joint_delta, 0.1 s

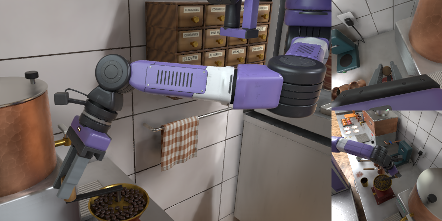R joints -123 86 87 81 -63 -70 133, 374 731 260, 4 52 -85, 100 -8 0, 26. Torso joints 532. Camera -168 859 630, 76 -55 -36, -58 -81 1

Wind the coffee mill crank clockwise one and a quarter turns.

R516498500548513481463497
